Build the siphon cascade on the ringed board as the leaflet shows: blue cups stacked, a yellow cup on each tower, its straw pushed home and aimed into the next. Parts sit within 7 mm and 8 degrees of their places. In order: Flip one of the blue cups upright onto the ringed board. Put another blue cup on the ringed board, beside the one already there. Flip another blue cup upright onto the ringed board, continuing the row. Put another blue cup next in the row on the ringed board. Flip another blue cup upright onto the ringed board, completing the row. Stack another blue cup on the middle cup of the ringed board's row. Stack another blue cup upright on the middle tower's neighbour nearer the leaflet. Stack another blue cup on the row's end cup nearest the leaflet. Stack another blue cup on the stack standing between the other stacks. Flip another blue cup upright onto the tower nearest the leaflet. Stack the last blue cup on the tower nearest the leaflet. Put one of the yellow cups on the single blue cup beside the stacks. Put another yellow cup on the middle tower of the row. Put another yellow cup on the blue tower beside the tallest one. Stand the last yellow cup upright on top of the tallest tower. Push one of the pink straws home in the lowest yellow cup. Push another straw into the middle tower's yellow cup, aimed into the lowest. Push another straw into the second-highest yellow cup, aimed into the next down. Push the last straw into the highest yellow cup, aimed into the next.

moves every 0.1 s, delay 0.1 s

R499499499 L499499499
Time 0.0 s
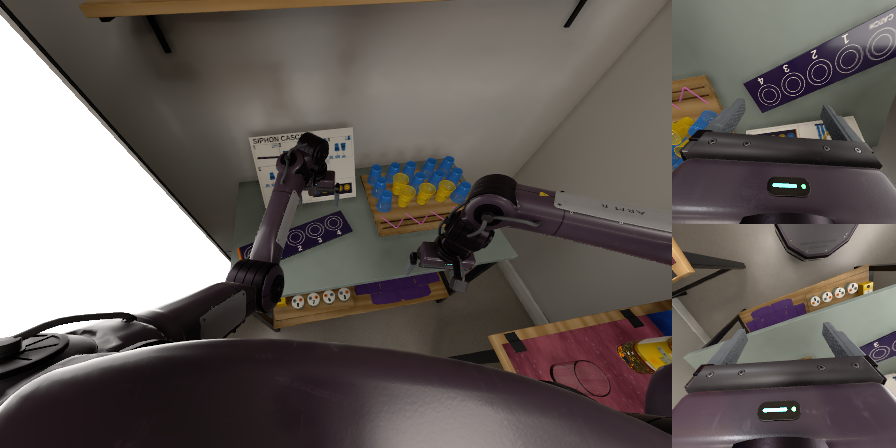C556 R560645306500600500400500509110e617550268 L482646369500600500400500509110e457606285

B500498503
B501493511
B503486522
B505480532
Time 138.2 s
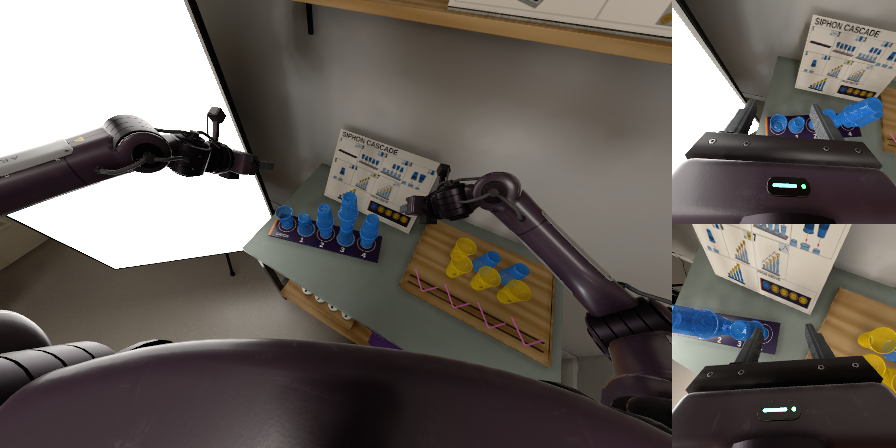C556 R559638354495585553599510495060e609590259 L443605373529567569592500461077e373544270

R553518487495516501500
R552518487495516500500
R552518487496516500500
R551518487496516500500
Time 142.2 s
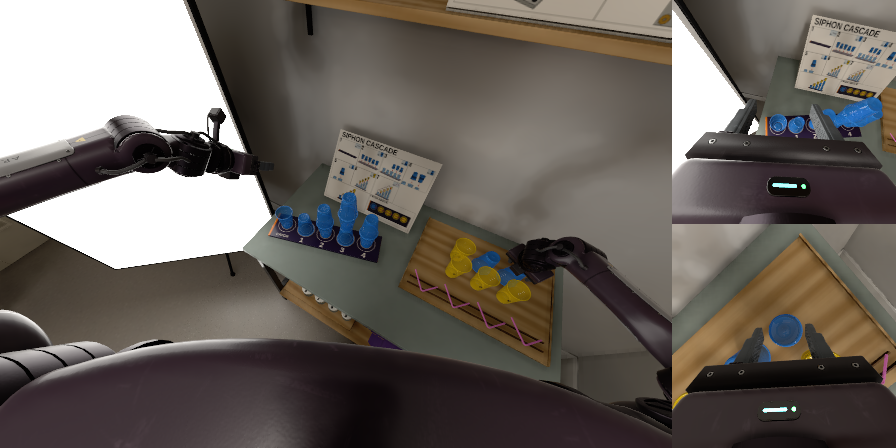C556 R654679324543588518538500408060e618585240 L443605374529567569592500461077e373544270

hold
hold
hold
hold
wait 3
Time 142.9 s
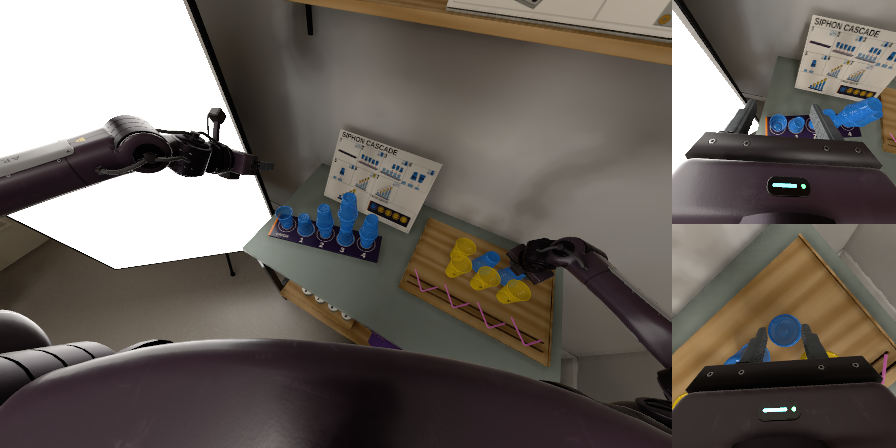C556 R654679323543589518538500408047e618585240 L443605374529567569592500461077e373544270

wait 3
R499500499
R499502499
R499503499
R499504499
R499506499
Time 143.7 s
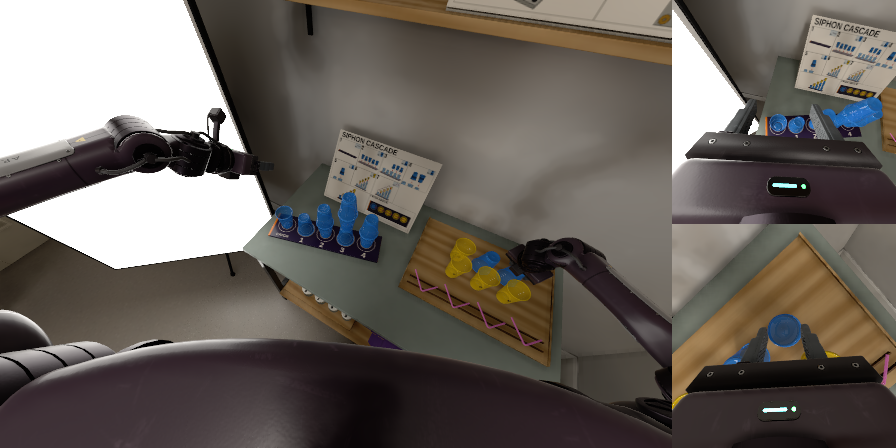C556 R654680324543588518538500407047e618586241 L443605374529567569592500461077e373544270

R499506499
R500503499
R500501499
hold
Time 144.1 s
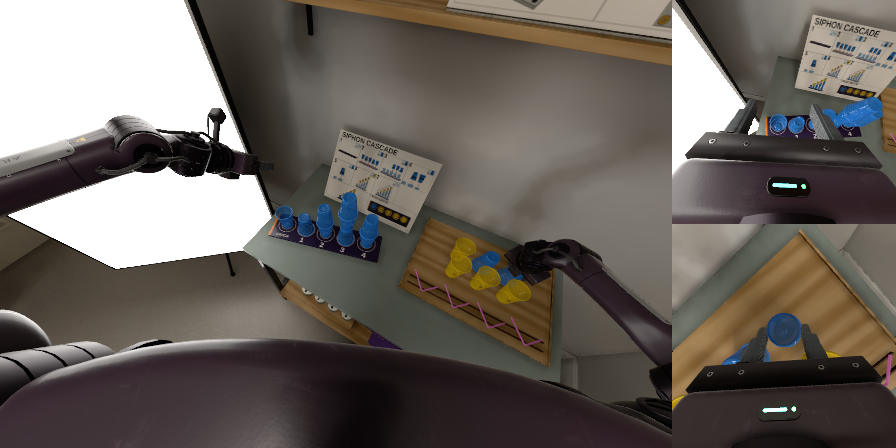C555 R654681324543588518538500407048e617587241 L443605374529567569592500461077e373544270

hold
hold
R499497499 L505500497501501497500
R499493499 L512501495502502494500
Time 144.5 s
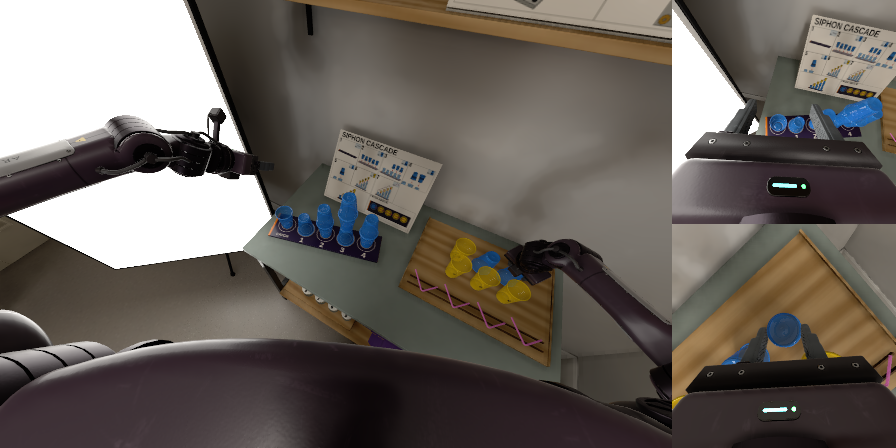C556 R654681324543588518538500408048e617586241 L443605374529566569592500461077e373544270

R500484499 L522503491503503490500
R500475499 L531505488504504486500
R498462501501500501500 L537508486504505483500
R494453506502500503500 L541508486504506481500e503507510
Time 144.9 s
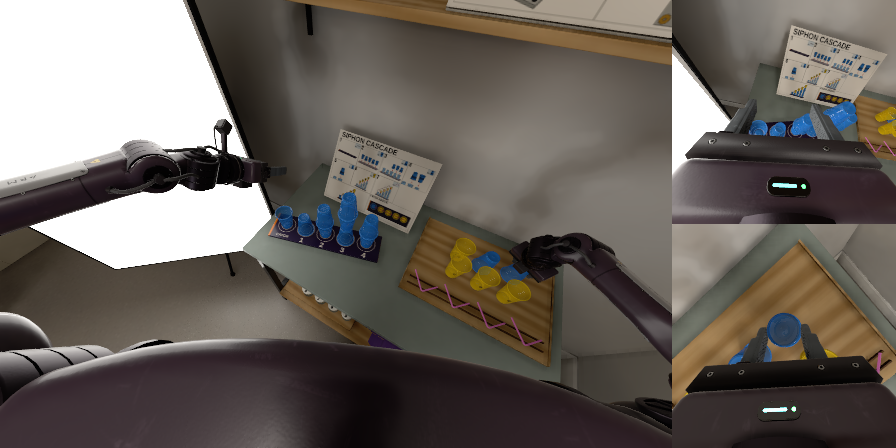C556 R653673324543589518538500408048e619583239 L454607370543557570589486456077e372547269

R486454517504499507500e503493504 L543509486503507481500e507507515
R476460528506498512500 L543509485503508481500e509510518
R463468530508497517500 L543509485503508481500
R453473526510497520500 L543508485503508481500
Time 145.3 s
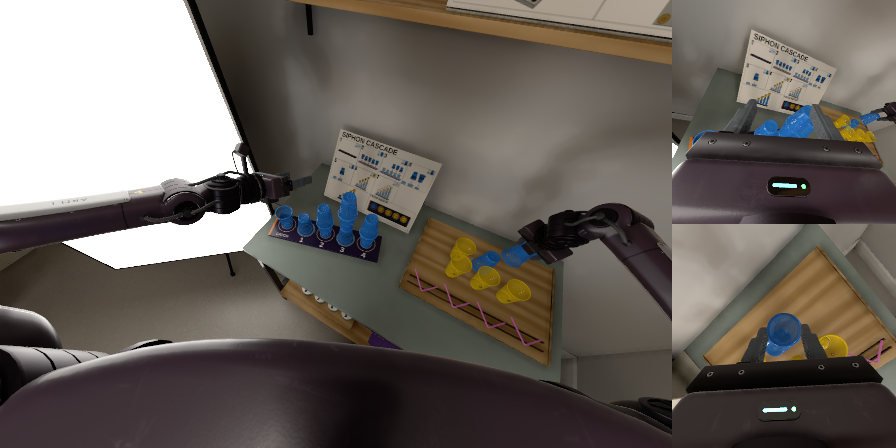C555 R645655333530592526539513409048e621579240 L474611364564538566576464446077e374551274

R446480517511497522500 L543509484502508482500
R443484509511497524500 L542508483502508482500
R441487504511497526500 L543507483502509481500e526527527
R441488502511497526500 L543508483502510482500e530530526
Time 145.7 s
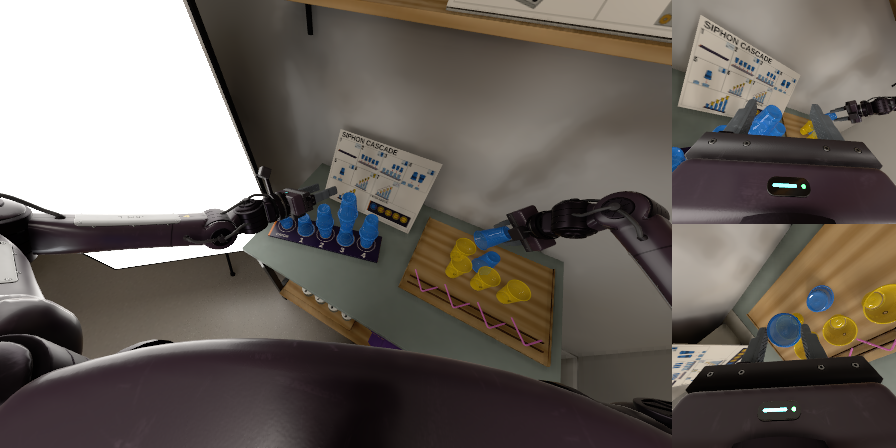C556 R622647340497591541534540415048e621579237 L493615357580516558557447437077e382560284

R440488500510496526500 L543509483501510482500e533535522
R440488498509496526500 L542508483501510482500e535536518
R441486496509496527500e489521487 L541507483501511483500
R441484493509495527500e486524488 L540508483501512484500
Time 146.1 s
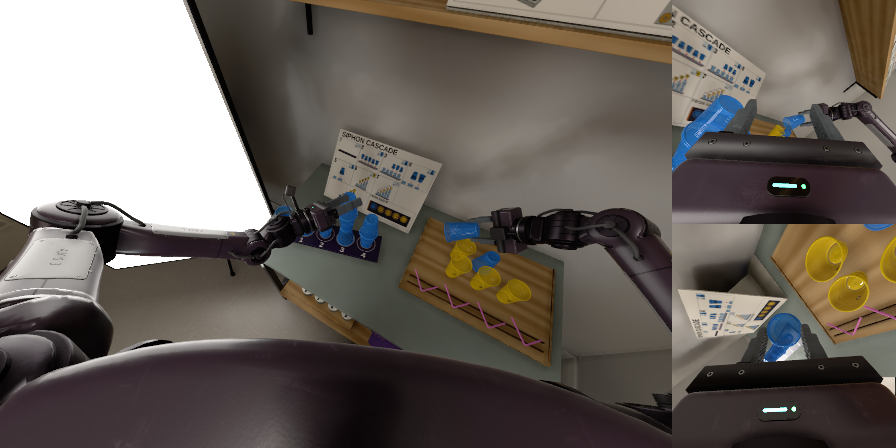C556 R596641340461576552518562423048e620583230 L512619350589492544530436429077e395574294

R443480490508494528500e485524489 L539508482500512484500
R447477487507494528500 L538507482500511485500
R453476484506494526500 L534505482500510487500
R461476484506494522500 L529504483500509489500
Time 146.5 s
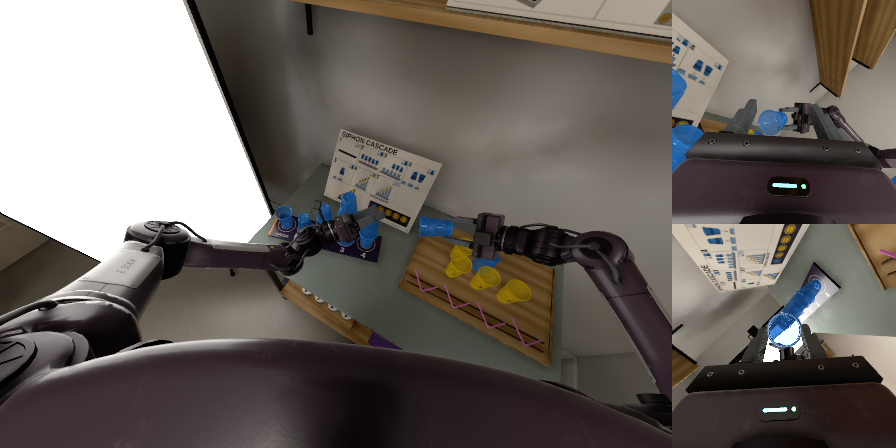C556 R572633336431547555496573432048e614593224 L530623343592471528501433426077e414591296

R473481487504495516500 L520503487500506492500
R483487491502496511500 L512501491500504495500
R491493495
L500500499
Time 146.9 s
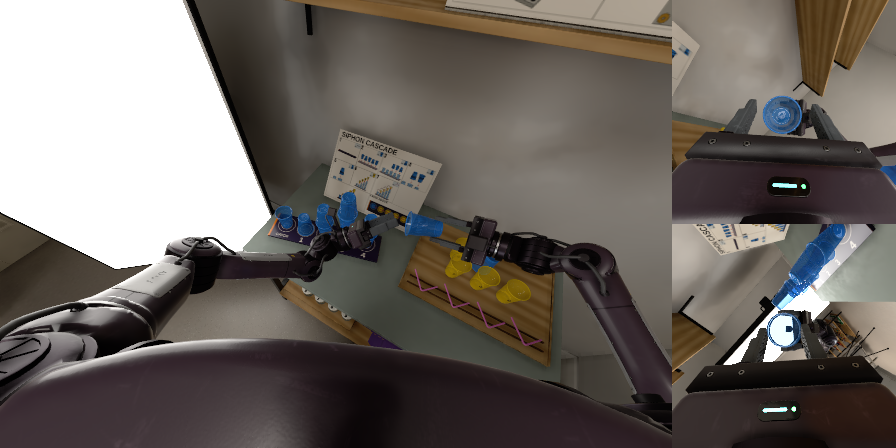C555 R562626332419528552484574435048e609598220 L538624338590461520487433427077e426600293

L499499499
hold
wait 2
L498499499
L497499500
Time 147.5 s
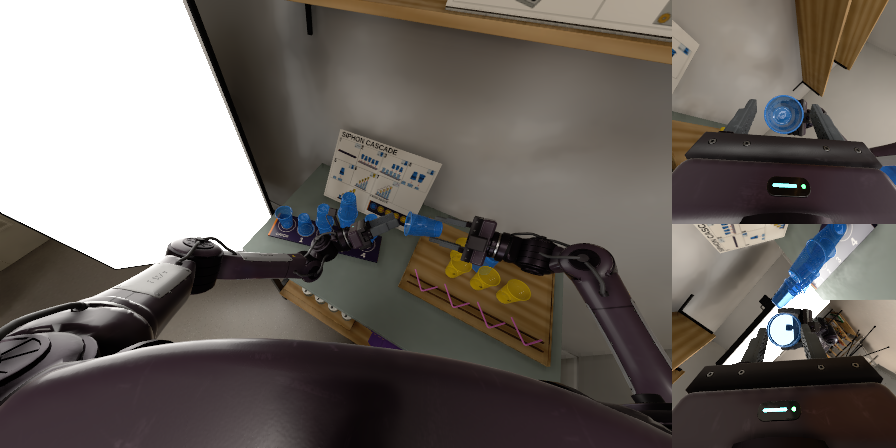C555 R562626331419528552484574435048e609598220 L538624338590461520487433427077e427600293

hold
hold
hold
L504499497
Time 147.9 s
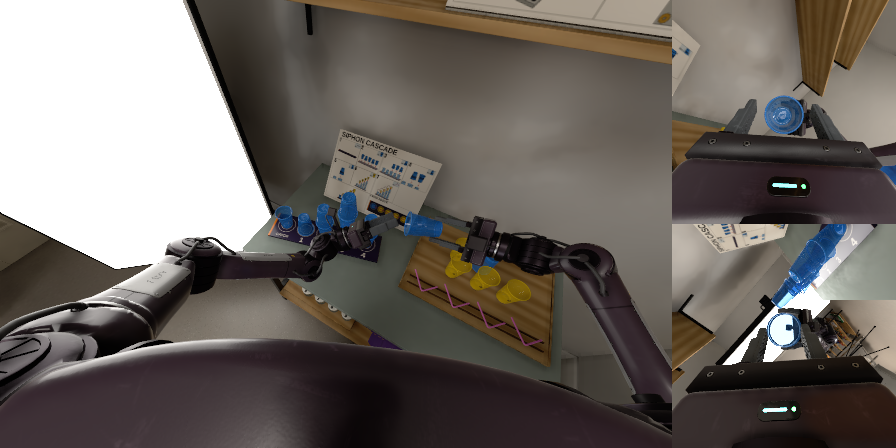C556 R562626331419528552484574435048e609598220 L538624339590461520487433427077e427600293

L509499495
L515499494500500499500
L518500494
L517500495
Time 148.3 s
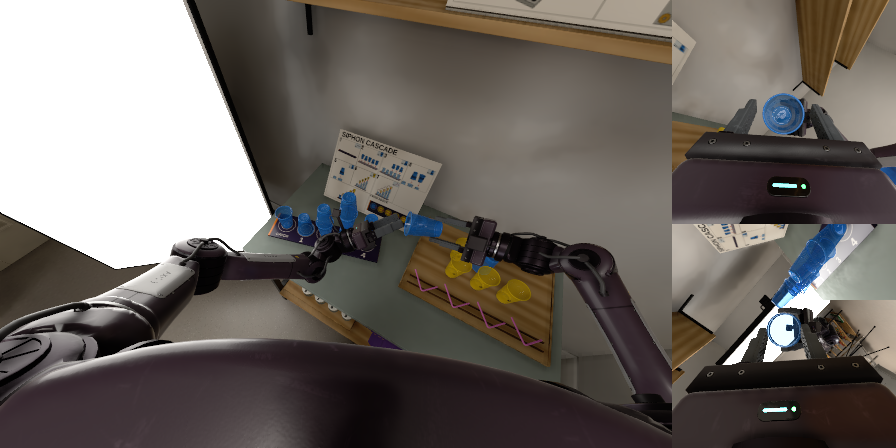C556 R562626331419528552484574435048e609598220 L542624337590461520487433427077e430601292

L512499496
L507499497
L503500498
hold
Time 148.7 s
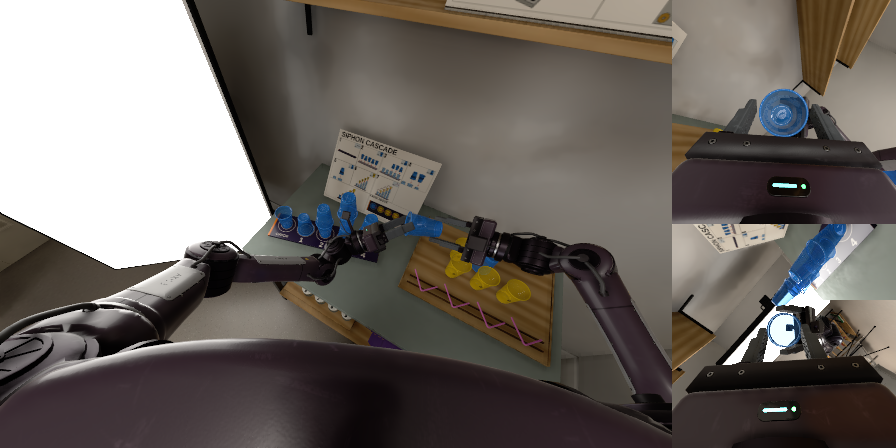C555 R562626331419528552484574435048e609598220 L548624336590461520487433427077e434602292

L499499499
L499498499500500500497
L499499499501500500496
hold
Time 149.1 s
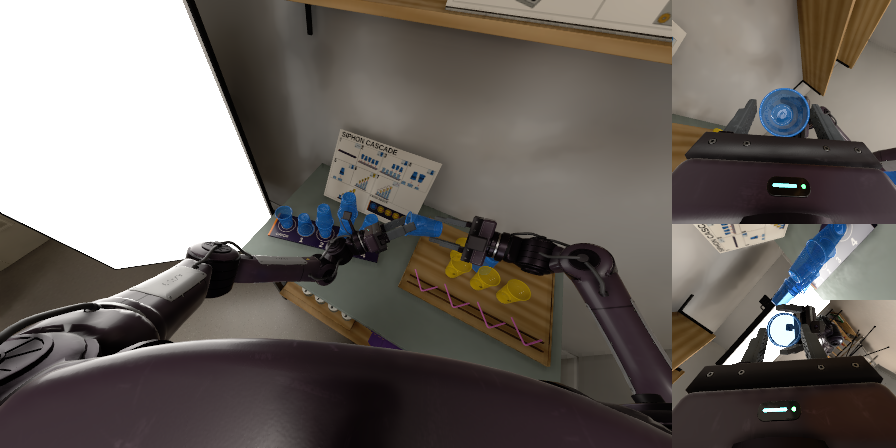C556 R562626331419528552484574435048e609598220 L548624336590461520487433427077e435603292

hold
L499499499500500500497
hold
L499499498500500500497
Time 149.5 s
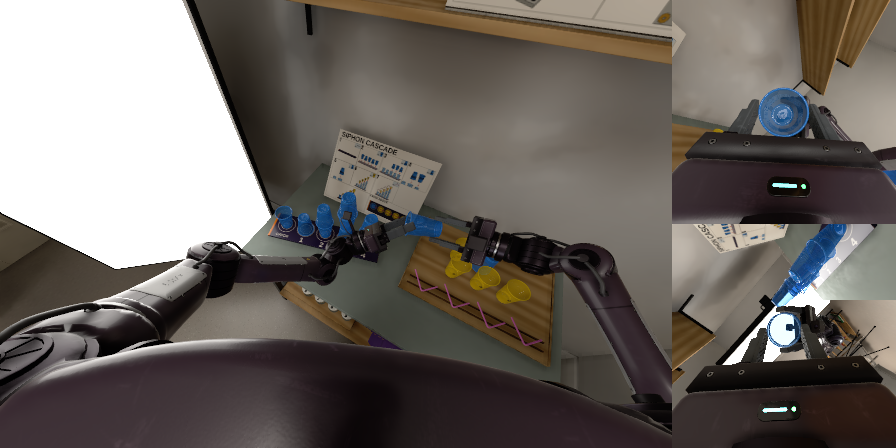C556 R562626331419528552484574435048e609598220 L548624336590461519487434426070e435603292

hold
hold
L499498499500500500496
L499498499500500500509
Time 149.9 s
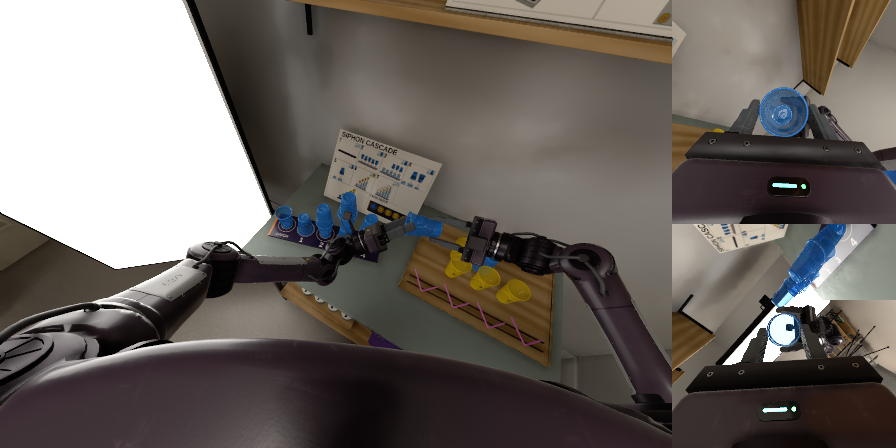C555 R562626331419528552484574435048e609598220 L549624336590461520487434426068e435603292

L499499499500500500497
L499499499500501499496
L499499499500501499509
L499499499500500500509
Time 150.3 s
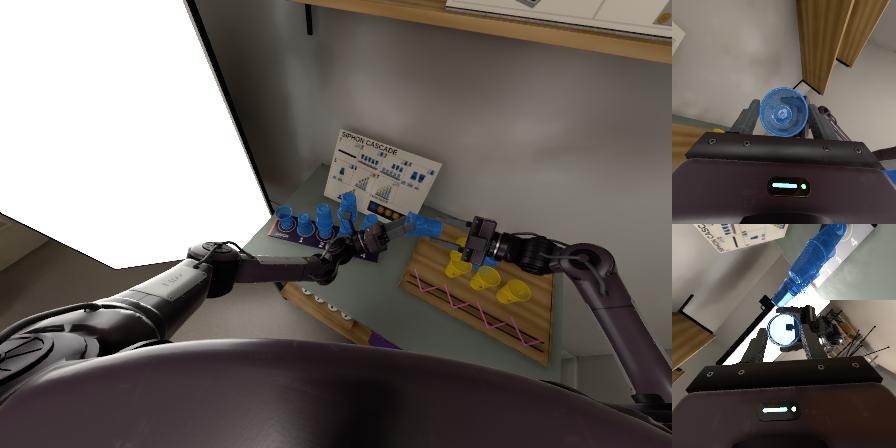C556 R562626331419528552484574435048e609598220 L549624336590460519486434426068e435603292

L498499499500499500509
hold
L498499499500500500497
L499499499
hold
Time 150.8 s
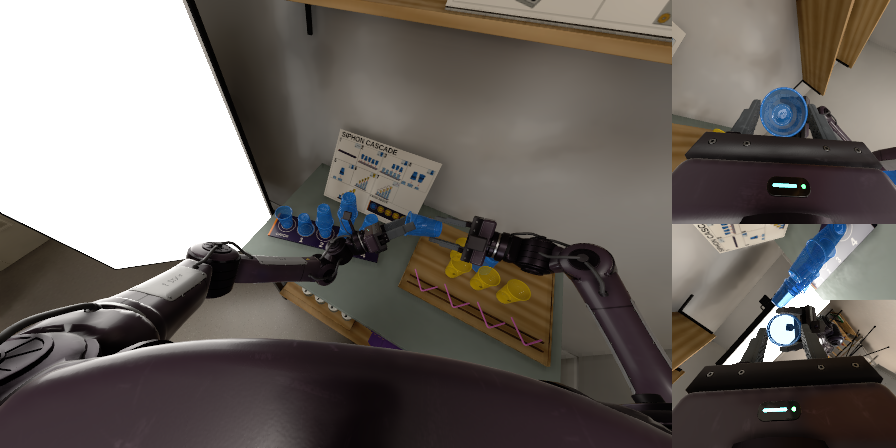C556 R562626331419528552484574435048e609598220 L548624336590460519487434426066e435603292

L499499499500500500496
L499499499500500500509
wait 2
R498499499501500500512
L499499499500500500497
L499499499500500500509
R499499498500500500500 L499499498500500500509
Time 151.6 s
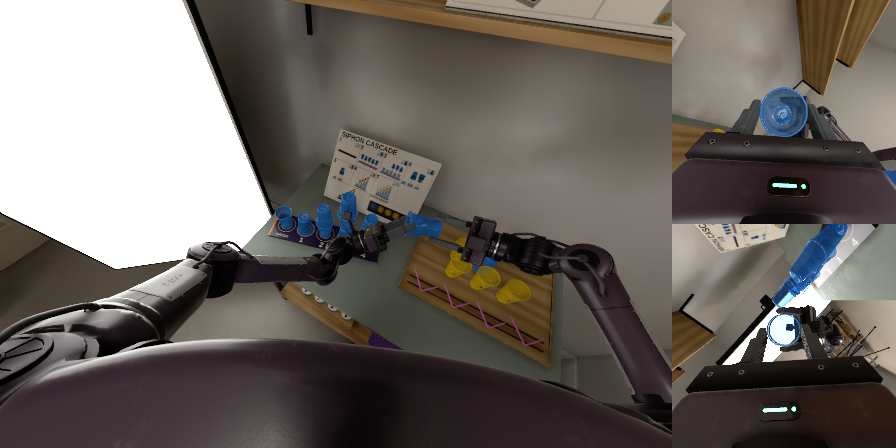C556 R562626331419527552484574435056e609598220 L549624336590460519487434426066e435603292

L499499498500500500509
L498499499
R500499499 L497499500
R502499499 L495498500
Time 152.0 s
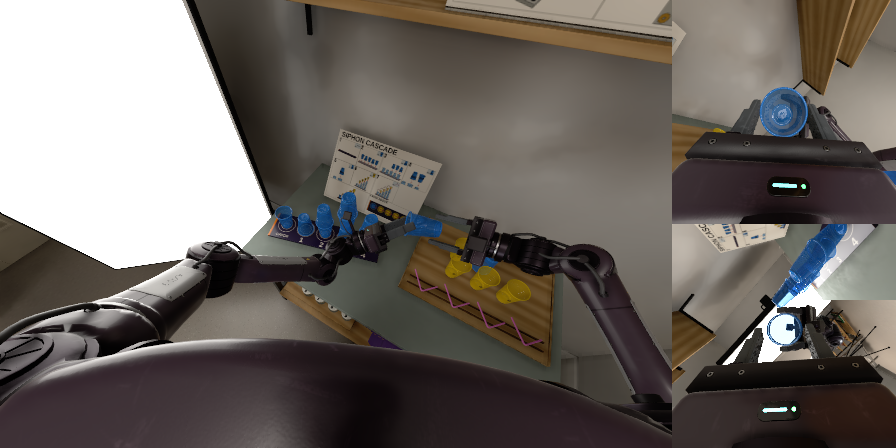C555 R562626331419527552483574435060e609598220 L548624336590461519487434426066e435603292

R507499497 L490498501
R514500495 L483499502500499502509
R522503495502501496500 L482499503500497507500
R532508496507502488500 L486500505500493515509
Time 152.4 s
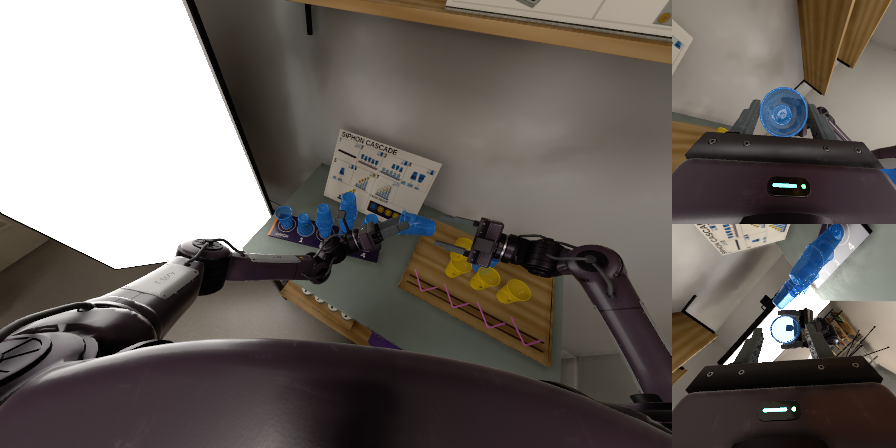C556 R567626330419528552484575435060e610597219 L543624337591463521490433426066e431601293

R538513497511503480500 L490501505500491521500e469461522
R538517499514504474500 L490502505500490525500
R538520501514503471500 L489502505500490527509
R538522501513502469500 L488500504500491528500
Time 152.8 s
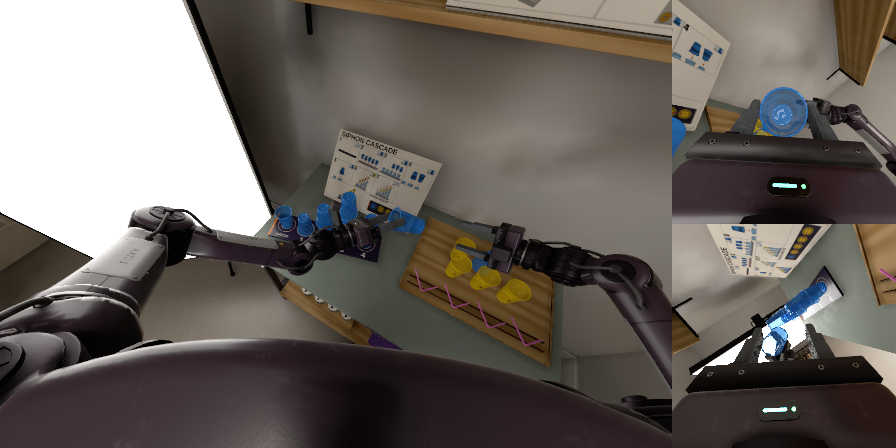C556 R584633330433542562508586450060e613591214 L539625340594494534522435427067e417586300

R538523502511501469500 L487499504500493529500
R539525503509500469500 L486499503499494529500e491455511
R539526503508499469500 L486499503499494528509
R539527503506499469500e503495502 L487499503499495526500
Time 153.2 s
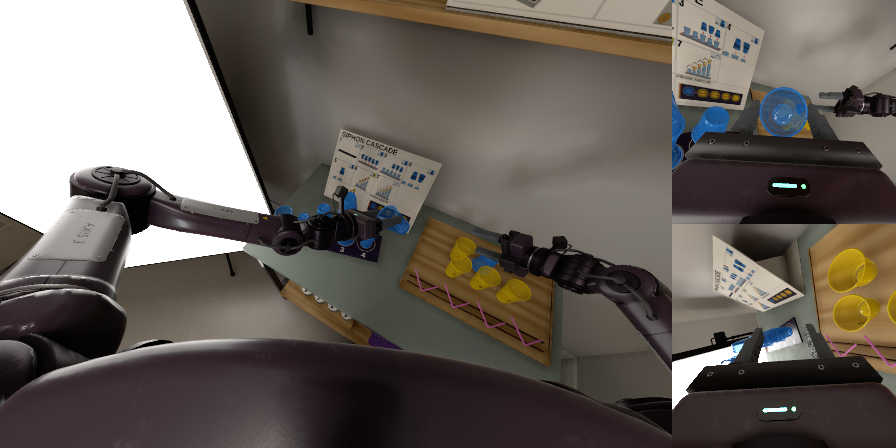C555 R602644332457557570548580464060e616585211 L534625342584533544555452432067e409567305

R538527502504498468500e503497504 L488498502499496525500
R536526502502497467500 L488498501498497523500
R534527501500497467500 L489499501497497522500
R533527499499496467500 L489499501497498522500
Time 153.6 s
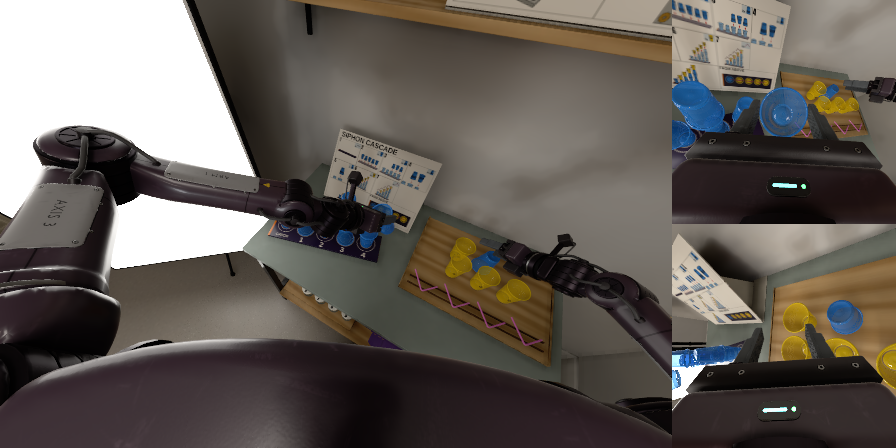C555 R618656333485568572582549470060e618583212 L529624343564561547572474436067e412553309

R530526499497495469500 L491500501497498522500
R526524498496496472500 L492501501496498521500
R519520498496497478500 L494503502496499517500
R509516498498499489500 L497504505498499510500
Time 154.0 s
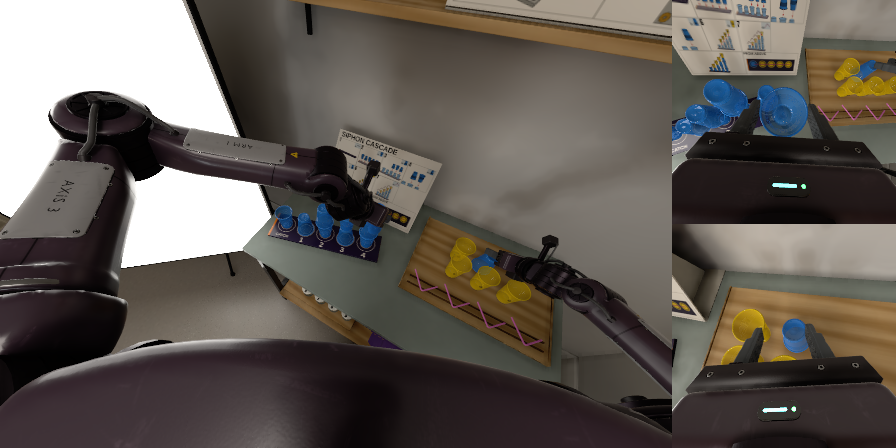C556 R631668333512572568597507476060e618583216 L525624344540579546579496438067e424544313

R501510499500500496500 L499504504499499504500
L499502501499500501500
R498499499500500500500
hold
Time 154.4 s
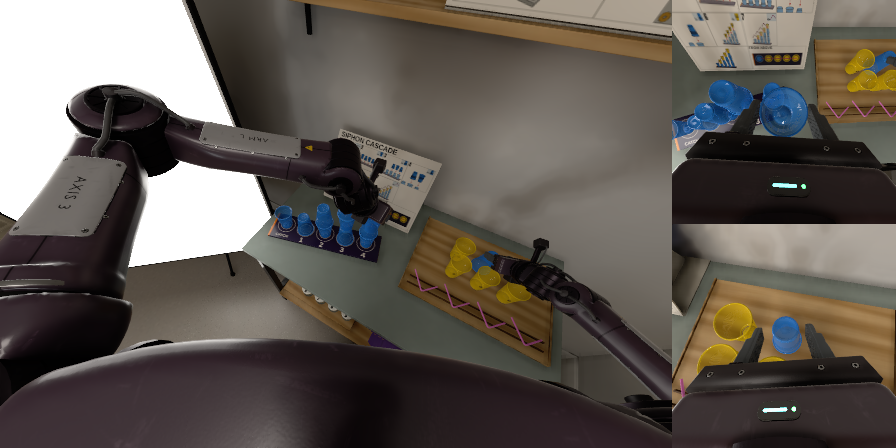C556 R633672333517572568597500476060e617586218 L525626346534583544579500439067e430543313

hold
hold
L500501506
L502503513
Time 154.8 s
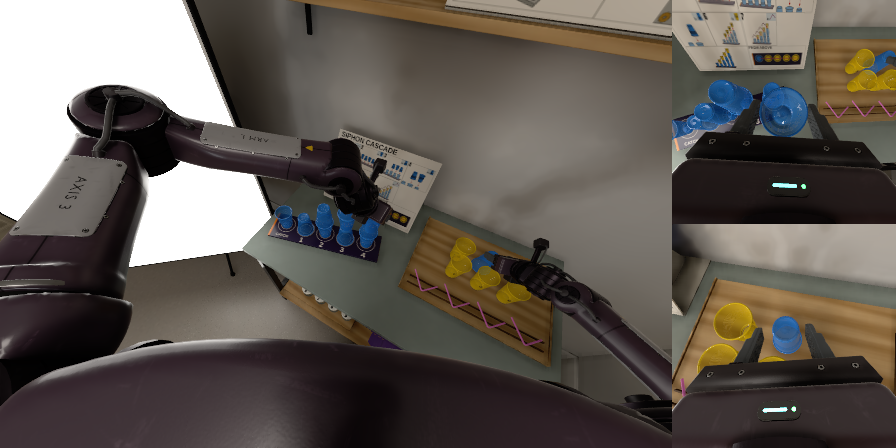C556 R633672333516572568597501476060e617586218 L525626346535583544579500439067e430543314

L504506522
L505509528e513504502
L505509527
L504509522
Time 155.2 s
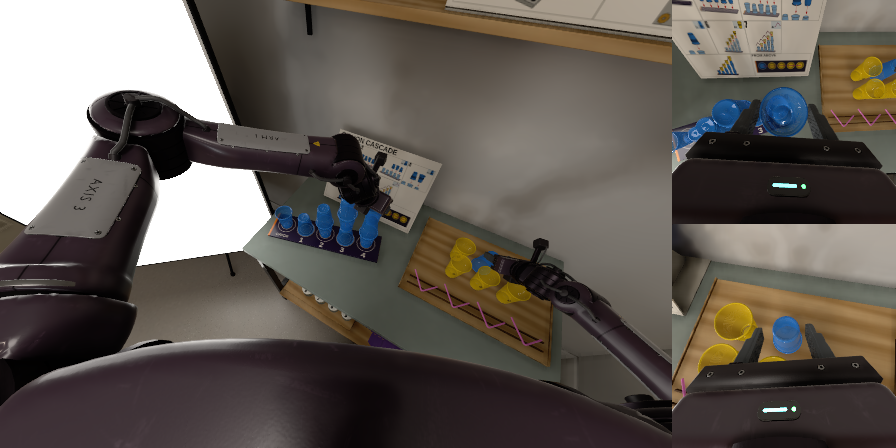C556 R633672333516572568597501476060e617586218 L527630357534583544579500439067e433545314

L501510512
L500510504
L499507500
L498505499501500500500
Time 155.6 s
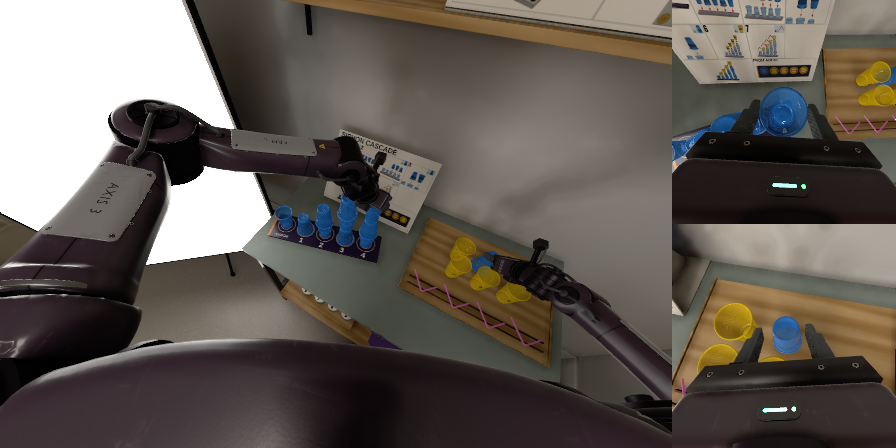C556 R633672333516572568597501476060e617586218 L528635362534583544579500439067e436547314

L499503499
L499501499500500500511
hold
hold
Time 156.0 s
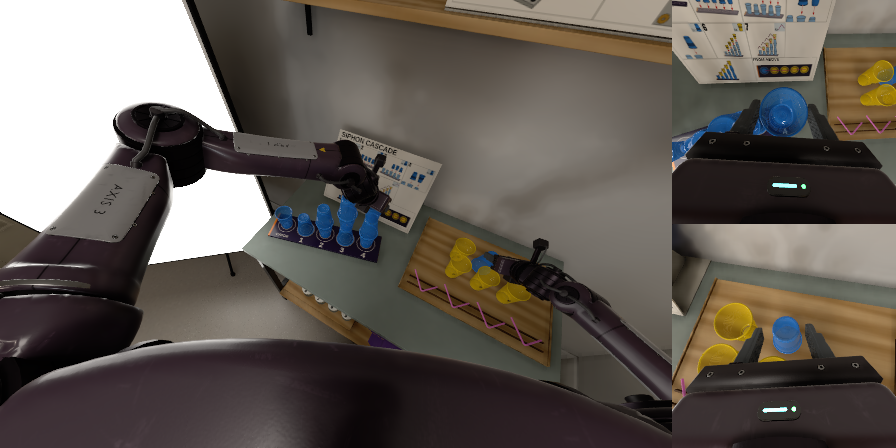C556 R633672333516572568597501476060e617586218 L528636362534583545579500439067e436549314

hold
L499499499
hold
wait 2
R500501501
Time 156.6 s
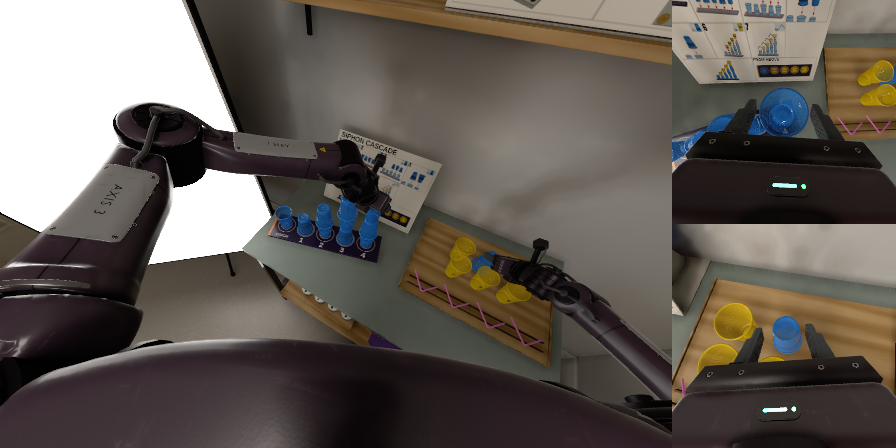C556 R633672333516572568597501476060e617586218 L528636362534583545579500439078e437548314

R500504503
R501507504
R501510504
R501510503500500499500
